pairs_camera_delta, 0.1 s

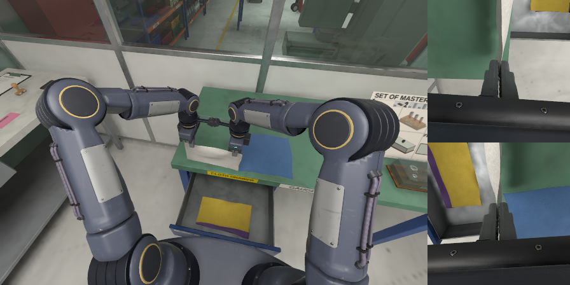R 87 42 731, -1 64 77, 25 -74 62, 2. L -91 6 761, 0 64 77, -25 75 -62, 2. Base. Head 10 50. Camera 1586, 0 -64 -77

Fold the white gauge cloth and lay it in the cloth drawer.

R: position x=+5 y=+25 z=-19 rotation rx=-0.1 ry=-0.1 rz=-0.4 grip=-2 | L: position x=+4 y=+27 z=-20 rotation rx=+0.0 ry=-0.3 rz=-0.4 grip=-2 | base forward=+0 left=+0 turn_left=+0.0
